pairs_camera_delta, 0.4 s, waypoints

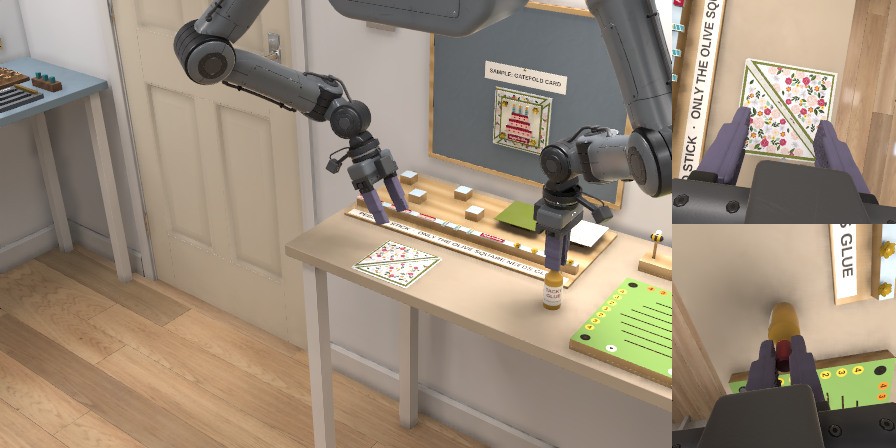R 412 68 1616, 4 87 49, 63 -40 66, 15. L 114 -25 1786, 41 90 15, -63 40 -67, 60. Base. Camera 963, -4 -87 -48

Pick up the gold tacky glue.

R: position x=-5 y=-18 z=-7 rotation rx=+0.0 ry=-0.8 rz=+0.0 grip=-15 | L: position x=+12 y=-6 z=-5 rotation rx=-7.1 ry=+4.6 rz=-7.7 | base forward=+0 left=+0 turn_left=+0.0
